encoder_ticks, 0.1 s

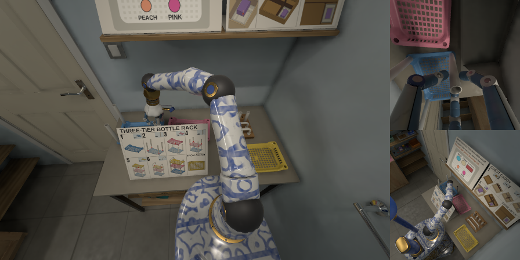R joints 2 53 49 76 -31 66 -95, 538 277 175, -9 13 -99, -78 60 15, 23, tips 0 -23 146, 16 9 146, -16 9 145. Torso joints 571. Base. Camera 13 140 787, 59 -9 -80, -15 -99 0
2067,2649,2605,2918,1696,2802,962,23,0,-23,146,16,9,146,-16,9,145,571,0,0,2048

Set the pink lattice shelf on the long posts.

2067,2649,2606,2917,1696,2802,962,38,0,-28,146,24,14,146,-23,13,146,571,0,0,2048
